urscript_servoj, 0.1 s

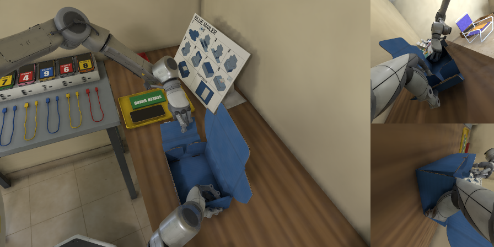R joints 38 51 -72 113 5 -44 -11, 629 -152 25, 76 -24 -61, 12 97 -23, 5, tips 15 31 136, 25 54 133, 7 51 125, -12 45 118. L joints 81 47 -122 67 12 56 55, 665 140 90, -4 -34 -94, 11 93 -34, 27, tips 15 -20 123, 17 -80 123, 7 -47 81, -11 -43 72. Torso joints 714. Base. Camera 372 -407 795, 34 59 -74, 86 -50 -1
servoj([0.6629, 0.8901, -1.2548, 1.9776, 0.0823, -0.7664, -0.1839]) # right
rq_move(242) # right
set_thumb([0.015, 0.031, 0.136]) # right
set_index([0.025, 0.054, 0.133]) # right
set_middle([0.007, 0.051, 0.125]) # right
set_ring([-0.012, 0.045, 0.118]) # right
servoj([1.4210, 0.8217, -2.1250, 1.1677, 0.2150, 0.9730, 0.9578]) # left
rq_move(188) # left
set_thumb([0.015, -0.020, 0.123]) # left
set_index([0.017, -0.080, 0.123]) # left
set_middle([0.007, -0.047, 0.081]) # left
set_ring([-0.011, -0.043, 0.072]) # left
set_torso([0.714])
set_base([0.000, 0.000, 0.0000])

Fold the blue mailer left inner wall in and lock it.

servoj([0.6104, 0.8627, -1.2373, 1.9379, -0.0242, -0.7495, -0.1750]) # right
rq_move(255) # right
set_thumb([0.019, 0.052, 0.130]) # right
set_index([0.024, 0.049, 0.130]) # right
set_middle([0.005, 0.045, 0.120]) # right
set_ring([-0.009, 0.040, 0.114]) # right
servoj([1.4803, 0.8232, -2.1016, 1.2731, 0.2028, 0.8897, 1.0174]) # left
rq_move(191) # left
set_thumb([0.015, -0.022, 0.122]) # left
set_index([0.017, -0.081, 0.123]) # left
set_ring([-0.011, -0.044, 0.072]) # left
set_torso([0.713])
set_base([0.000, 0.000, 0.0002])
